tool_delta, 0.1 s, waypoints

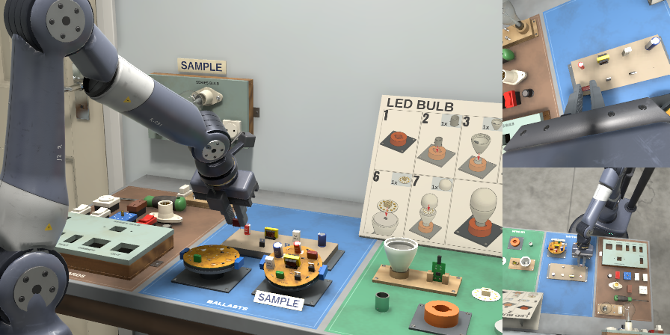R -32 488 1275, 21 84 50, 92 1 -39, 16. Camera 561, 0 29 96, 100 1 0

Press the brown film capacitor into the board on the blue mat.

R465518447500500500484
